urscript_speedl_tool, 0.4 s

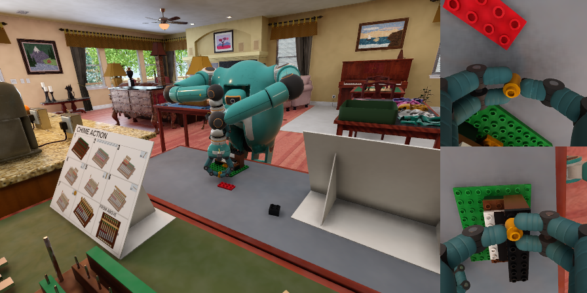R -9 330 996, 6 100 7, 67 -9 74, 6, tips 0 -14 129, 12 9 131, -12 9 130. L -17 418 819, -1 100 2, -100 -1 1, 6, tips 0 13 129, 12 -10 130, -12 -10 130. Base. Camera 436, -1 33 94, 100 4 0

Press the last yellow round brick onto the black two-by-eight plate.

speedl(in_tool([-0.003, -0.002, 0.011, 0.00, 0.00, 0.00]), a=5) # right
rq_move(255) # right
set_thumb([0.000, 0.000, 0.000]) # right
set_index([0.000, 0.000, 0.000]) # right
set_middle([0.000, 0.000, 0.000]) # right
speedl(in_tool([0.000, 0.000, 0.000, 0.00, 0.00, 0.00]), a=5) # left
rq_move(255) # left
set_thumb([0.000, 0.001, 0.002]) # left
set_index([0.000, 0.000, 0.000]) # left
set_middle([0.000, 0.000, 0.000]) # left
set_base([0.000, 0.000, 0.000])
